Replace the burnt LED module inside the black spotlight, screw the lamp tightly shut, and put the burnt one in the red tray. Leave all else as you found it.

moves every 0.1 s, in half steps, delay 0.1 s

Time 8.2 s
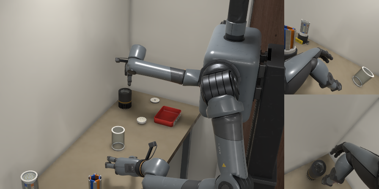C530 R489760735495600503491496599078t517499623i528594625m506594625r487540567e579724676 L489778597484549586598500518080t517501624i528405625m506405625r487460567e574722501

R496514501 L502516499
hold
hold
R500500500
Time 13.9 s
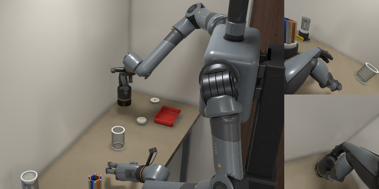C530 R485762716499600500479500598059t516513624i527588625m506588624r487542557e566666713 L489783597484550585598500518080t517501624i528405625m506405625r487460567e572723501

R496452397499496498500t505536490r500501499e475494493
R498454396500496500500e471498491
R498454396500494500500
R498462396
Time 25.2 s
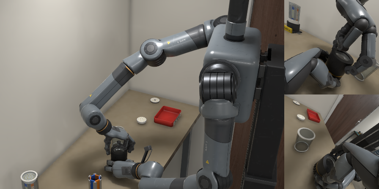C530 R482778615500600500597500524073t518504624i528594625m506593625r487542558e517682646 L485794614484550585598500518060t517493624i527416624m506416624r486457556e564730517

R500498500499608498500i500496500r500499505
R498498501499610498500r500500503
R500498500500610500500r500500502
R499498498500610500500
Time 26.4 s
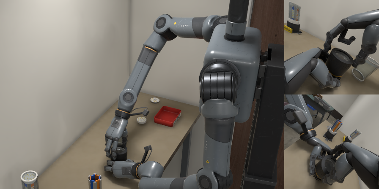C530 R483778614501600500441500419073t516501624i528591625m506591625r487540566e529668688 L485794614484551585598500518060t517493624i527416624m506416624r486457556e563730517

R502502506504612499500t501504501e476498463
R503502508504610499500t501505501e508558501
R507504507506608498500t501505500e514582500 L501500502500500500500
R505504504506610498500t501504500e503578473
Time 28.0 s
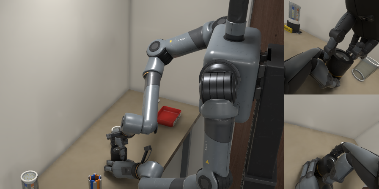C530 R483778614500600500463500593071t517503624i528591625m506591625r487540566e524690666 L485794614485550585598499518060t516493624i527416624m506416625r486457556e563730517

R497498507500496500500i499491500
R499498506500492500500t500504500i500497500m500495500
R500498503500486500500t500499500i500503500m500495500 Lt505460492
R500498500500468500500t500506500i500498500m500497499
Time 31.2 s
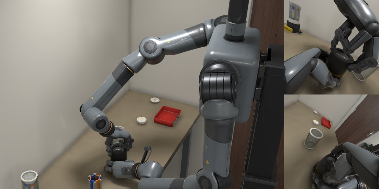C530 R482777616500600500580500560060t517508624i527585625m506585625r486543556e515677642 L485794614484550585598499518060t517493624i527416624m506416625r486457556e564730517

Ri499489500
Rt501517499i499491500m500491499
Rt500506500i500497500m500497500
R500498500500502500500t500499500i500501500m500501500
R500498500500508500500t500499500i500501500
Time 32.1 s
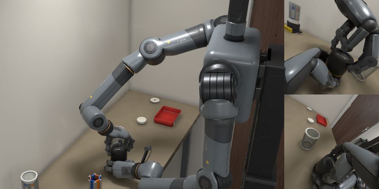C530 R482777615500600500589500545067t517506624i527589625m506589625r486543556e516678643 L485794614485550585598500518060t517493624i527416624m506416625r486457556e563730517

R500500500502598499500i500502500r500497506
R500500503502608499500i500499500m500500499r500498506
R500498503500610500500t500501500m500499500r500499505
R500498503500610500500i500499500r500500504
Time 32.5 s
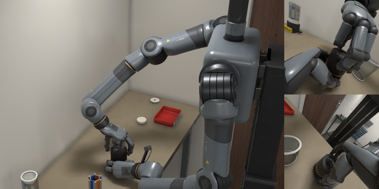C530 R483777615500600501597500474072t516502624i528591625m506592624r487540563e518682653 L485794614485550585598500518060t517493624i527416624m506416625r486457556e563730517

R498498501499610498500
R500498500499610498500
R500498500500610500500r500500501
R502498499500610500500
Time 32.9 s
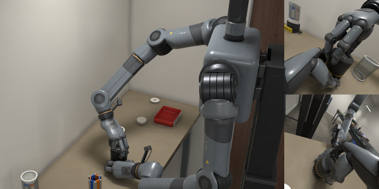C530 R482777616500600501547500412071t517503624i528591625m506591624r487540566e525682675 L485794614485550585598500518060t517493624i527416624m506416625r486457556e563730517

R502500499500610500500e543474572
R503500500500608500500
R502500496500610500500
R505500489499610498500
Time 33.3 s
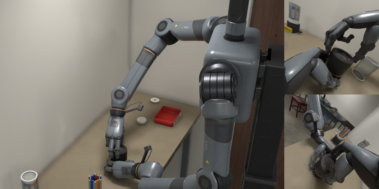C530 R483777616500600501468501405071t517503624i528591625m506591624r487540567e533676690 L485794614484550585598500518060t516493624i527416624m506416625r486457556e563730517

R503500490499610498500e435408438
R500500497500610500500e443440430
R501502504503610500500e476498463 Le500504500
R505504507504610499500t502503500e499550488
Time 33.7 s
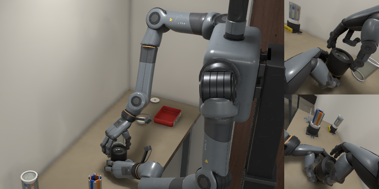C530 R482777614500600498409499459074t515500623i528591625m506591624r487540567e523661682 L485794614485550585598499518060t517493624i527416624m506416625r486457556e563729517

R507504507505610497500t502504500
R506502505505610497500
R504502499505608497500e491562453
R503502498503608498500
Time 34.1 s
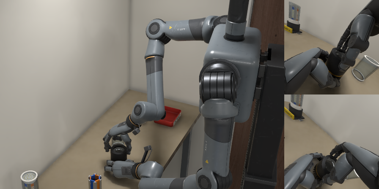C530 R483777616500600499408501539071t517503623i528591625m506591624r487540567e523672678 L485794614485550585598500518060t516493624i527416624m506416625r486457556e563730517

R503500498503606498500e498560448
R504500499503586498500t500500501
R503500498503562498500
R502500499502534499500t500499500
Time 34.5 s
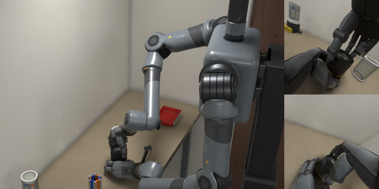C530 R483777616500600499454501589071t517504624i528591625m506591624r487540567e522684668 L485794614484550585598500518060t516493624i527416624m506416625r486457556e563730517

hold
R502500499
hold
Rt500503500i500497500m500497500
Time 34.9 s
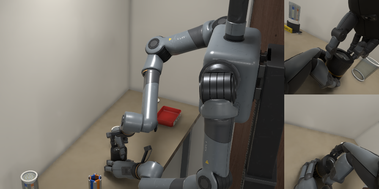C530 R483777615500600500463500593071t517503623i528591625m506591624r487540567e523687666 L485794614484550585598500518060t516493624i527416624m506416625r486457556e563730517

Rt500506500i500495500m500495500
R500500500500496500500m500495500
R500500500500492500500t500505500i500495500m500495500
R498498501500486500500t500506500i500497500m500497500
R498498501500468500500t501521499i499490500m500491499r500501498e495478513
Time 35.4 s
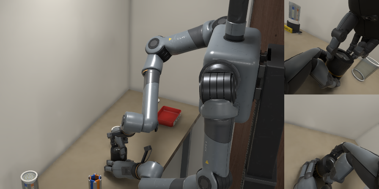C530 R483777615500600500460500592063t517507623i527587625m506587625r487540567e523687666 L485794614484550585598500518060t516493624i527416624m506416625r486457556e563730517

R500498500501448502500t502535494i499484499m500484497r500500497
R498498501500422503500t502539492i499481498m500482496e495452535
R498498501498400501500t503540491i498480498m500480496r500500497
R498498501498390501500t503538492r500500497e503434549
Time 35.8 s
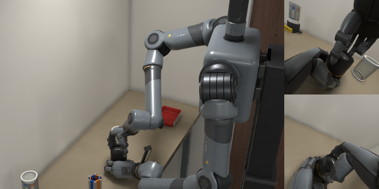C530 R483777615500600500429500571059t516509624i527585625m506586625r487540564e522680671 L485794614484550585598500518060t517493624i527416624m506416625r486457556e563730517

R498496501497390502500t504535493i499482498m500482496r500500497
R496496501497390502500t503531494i499485498m500485497r500500497
R494496499498390504500t503526496i499488499m500487498r500500497
R494494499498390504500t503521498i499490500m500490499
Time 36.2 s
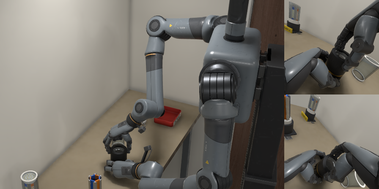C530 R483777615501600500400501497059t516509624i527584625m506585625r487540561e524668681 L485794614484550585598500518060t517493624i527416624m506416625r486457556e563730517

R494494499498390504500t503518499i499493500m500492499r500501498
R494494499497390502500t502516499i500494500m500493499r500501498
R496494501497390502500t501518499i500493500
R497494502497390502500t502526497i499490499m500490498r500501499
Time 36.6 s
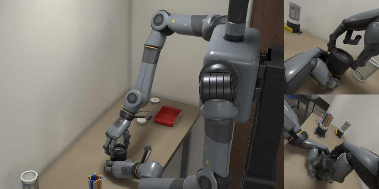C530 R483777615500600501434501425061t517507624i527584625m506585625r487541558e529667689 L485794614484550585598500518060t517493624i527416624m506416625r486457556e563730517

R495494503497390502500t502534494i499486498m500486497r500502499
R496494501497390502500t502536493i499483498m500484496
R496494498497390502500t502535493
R495496496498390501500t501532494i499484498
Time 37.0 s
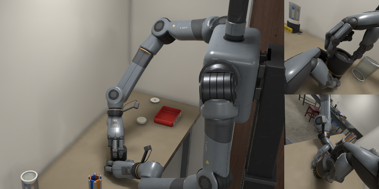C530 R483778616500600501510501400059t518509624i527585625m506585625r486543556e528675685 L485794614484550585598500518060t517493624i527416624m506416625r486457556e564730517

R495496496497390500500t501529495i499485499m500485497
R497496495497390500500t501525496i499487499m500487497
R499496496498390501500t501522497i499489499m500489498
R499498496498390501500t501519498i499490499m500490498
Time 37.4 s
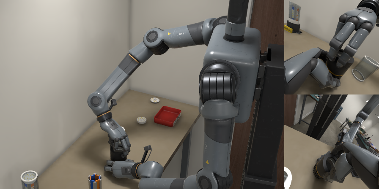C530 R483777616500600500579500439059t517509624i527585625m506586625r486543556e520679666 L485794614484550585598499518060t517493624i527416624m506416625r486457556e564730517

R499498496497392500500t501518498
R500498497500390500500t501517499i499491500
R500498497500394500500
R500498497500414500500t501522498i499489500m500489498e496488463
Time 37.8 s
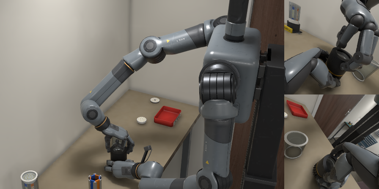C530 R482777616499600500599501516060t517509623i527585624m506586625r486543556e516679648 L485794614484550585598500518060t517493624i527416624m506416625r486457556e564730517

R499498498500438500500t502527496i499486499m500486497
R500498500500468500500t502532495i499484499m500484497
Rt502533494i499483498
hold
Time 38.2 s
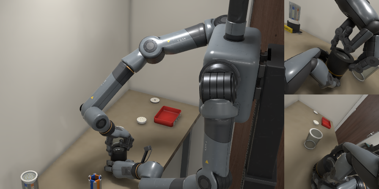C530 R482777616500600500580500560060t517509624i527585625m506586625r486543556e515677642 L485794614484550585598500518060t517493624i527416624m506416625r486457556e563730517

Rt503531495i499484499
Rt502523497i499489499m500488498
Rt501508500i500496500m500496500
R500498500500502500500t500499500i500501500m500501500 Li499520498m499519496
R500498500500506500500t500499500i500501500m500501500
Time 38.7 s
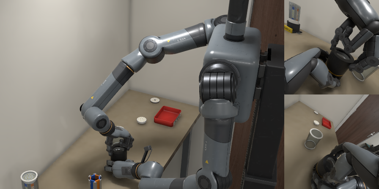C530 R482777616500600500580500560061t516509624i527586625m506587625r486543556e515676642 L485794614484550585598500518060t517493624i527416624m506416625r486457556e563730517

R500500500499514498500t500498500i500502500m500502500
R500500500500532497500t500498500i500502500m500502500
R500498500502554499500t500494500i500505500m500504500r500499502
R500500500502578499500t501496500r500499505
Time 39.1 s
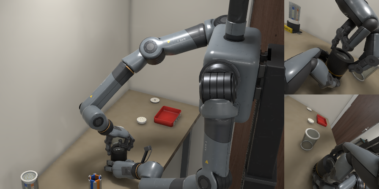C530 R482777616500600500589500545066t516506624i527588625m506589625r486543556e515678643 L485794614484550585598500518060t517493624i527416625m506416625r486457556e563730517

R498500501500598500500i500502500m500501500r500499505
R500500503500608500500r500499505
R501498502502610499500i500499500r500499505
R500498500502608499500r500499504
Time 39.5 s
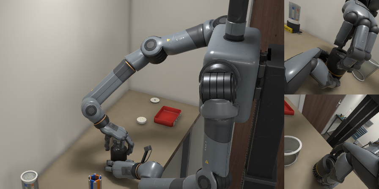C530 R483777616500600500597500474072t517503624i528591625m506591625r487542562e518682654 L485794614484550585598500518060t517493624i527416625m506416625r486457556e563730517

R500498500500610500500r500499504
R500498500499610498500
R500498500499610498500
R500498500500610500500
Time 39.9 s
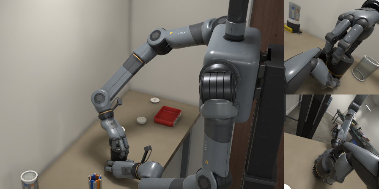C530 R483777616501600501547500412072t517503624i528591625m506591625r487540567e525682675 L485794614484550585598500518060t516493624i527416625m506416625r486457556e563730517

R502498499500610500500
R502500499500610500500e528460554
R502500496500608500500
R503500490500608500500
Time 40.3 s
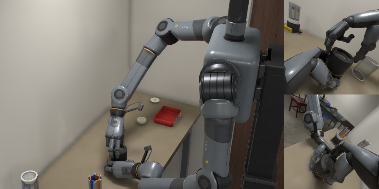C530 R483777616501600501467501405072t517503624i528591625m506591625r487540567e533676690 L485794614484550585598500518060t517493624i527416625m506416625r486457556e563730517

R505498489500610500500e432404435
R500498497500612500500t500501500e440434425
R501502504503610500500e474496460 Le501502502
R502504506504610499500t501503500e506560498
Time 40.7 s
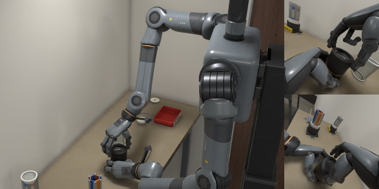C530 R482776614500600498409499459074t516500623i528591625m506591625r487540567e523660681 L485794614484550585598500518060t516493624i527416625m506416625r486457556e563729517

R507504507505610497500t501504501e512586496
R507504507505610497500e503576476
R504502499503608498500t501502500e495570455
R502500496503610498500
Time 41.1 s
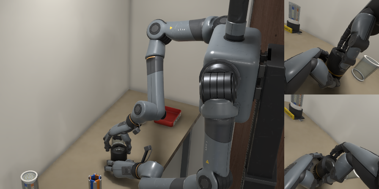C530 R483777616500600499408501539071t517503624i528591625m506591625r487540567e524673679 L485794614484550585598500518060t516493624i527416625m506416625r486457556e563730517

R502500496503606498500e498564445
R503502498503586498500t500499500 Lt505460492i499520497m499519496
R503500498503560498500
R502500499502532499500
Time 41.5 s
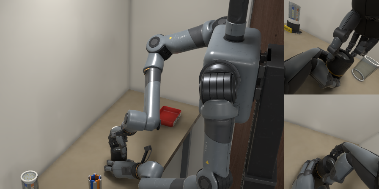C530 R483777616500600499455501589071t517503624i528591625m506591625r487540567e524686669 L485794614485550585598500518060t517493624i527416625m506416625r486457556e563730517

hold
hold
hold
Rt500506500i499495500m500495500
R500498500500498500500t500511500i499489500m500489500
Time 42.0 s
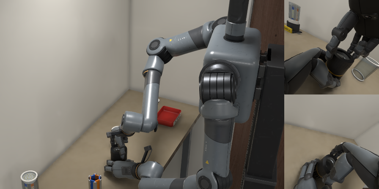C530 R483777616500600500463500593072t517503624i528591625m506591625r487540567e524689667 L485794614484550585598500518060t517493624i527416625m506416625r486457556e563730517

R500498500500492500500t500509500i500496500m500496499r500500499
R500498500500486500500t501521498i499491500m500491498r500500497
R500498500500468500500t502535494i499485499m500486497e495478513
R500498500501448502500t502538492i499482498m500483496r500500497
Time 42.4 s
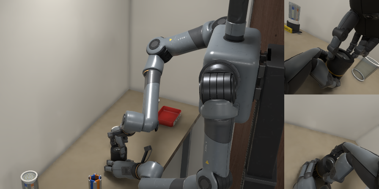C530 R483777615500600500458500591061t517508624i527586625m506586625r487540566e524688668 L485794614484550585598500518060t517493624i527416625m506416625r486457556e563730517

R498498501500424503500t502539491i498479497m500480496r500500497e496454537
R498498501498406501500i498478497r500500497
R500496503498400501500r500500497e503436549
R498496501498398501500i498480498r500500497
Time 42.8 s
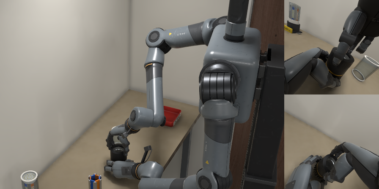C530 R483777615500600500418500557059t516510624i527585625m506585624r487540562e523679675 L485794614484550585598500518060t517493624i527416625m506416625r486457556e563730517

R497496500500396503500t504536492i499481498m500481496e510442542
R497496500498396504500t504534493i499482498m500483496r500501497
R496494501497396502500t504532494i499484498m500484497e515458536
R496494501497398502500t503531495i499485499m500485498
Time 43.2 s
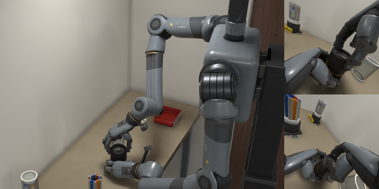C530 R483777615500600500401500485059t516509624i527584625m506585624r487541559e525668683 L485794614484550585598500518060t517493624i527416624m506416625r486457556e563730517

R496492498498396504500t503530496m500486498r500501499
R497492500498396504500t502529496i499486499
R497494502497398502500r500501499
R497494502497398502500t503531495
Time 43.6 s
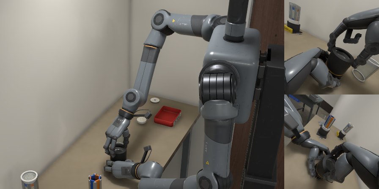C530 R483777615500600501438501421059t517508624i527584625m506585625r487542557e529667689 L484794614484550585598500518060t517493624i527416624m506416625r486457556e564730517

R497494502497396502500t503535493i499484498m500484496
R497494500497396502500t503538492i499481498m500482496
R496494498496398501500t503540491m500481495 Lt502460492i499521498m499518496
R498494497497398500500t503539491 Li499521498m499518496
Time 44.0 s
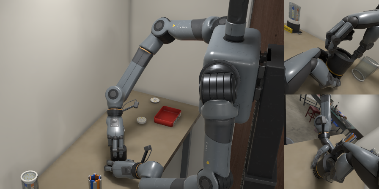C530 R483777616500600501510501401059t517509624i527585625m506585625r486542556e528675685 L485794614484550585598500518060t518493624i527416624m506416625r486457556e564730517

R498496497498398501500 Li499521498m499518496
R499496496498398501500t503537493m500482496 Li499521497m499518496
R499496496498396501500t502534493i499482498m500483496
R500496497498396501500t502533494i499483498m500484496
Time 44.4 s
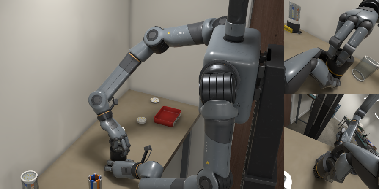C530 R483777616500600500575500434059t517509624i527585625m506585625r486542556e520678668 L485794614484550585598499518060t518493624i527416625m506416625r486457556e564730517

R500496497498398501500t502530495i499484499m500485497 Li499520497m499518496
R500496497499402498500t502529495i499485498m500486497 Lt502460492i499520497m499518496
R499492498499424498500t502528496
R500488497500450500500 Li499520497m499518496
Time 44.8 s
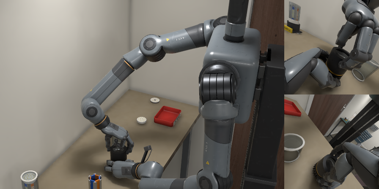C530 R483777616499600500600501503059t517509624i527585625m506585625r486542556e516679650 L485794614484550585598499518060t517493624i527416625m506416625r486457556e564730517

R500488500502474499500 Li499520498m499518496
Li499520498m499518496
Rt502530495 Li499520498m499518496
Rt502533494i499484499m500485497 Lt501460492i499521497m499518496
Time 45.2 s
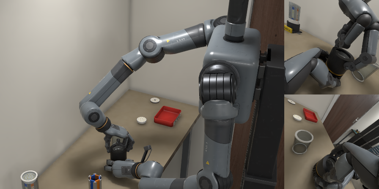C530 R482776616500600500596500527059t517509624i527585625m506585625r486542556e515678646 L485793615484550585598499518060t518493624i527416625m506416625r486457556e564730517

R500500500500500500500t503535493i499483498m500483496 Li499521497m499518496
Li499520497m499518496
Li499520497m499518496
Li500520498m499518496
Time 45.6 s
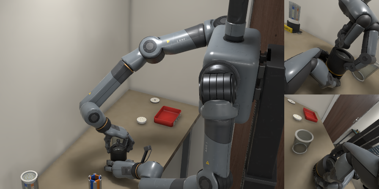C530 R482776616500600500596500527059t517509624i527585625m506585625r486542556e515678646 L485794614485550585598499518060t517493624i527416625m506416625r486457556e564730517

R500500500 Li500520498m499518496
Li500520498m499518496
Li500521497m499519496
Li500521497m499519496
R500500500500500500500 Li500521497m499519496
Li500520497m499519496
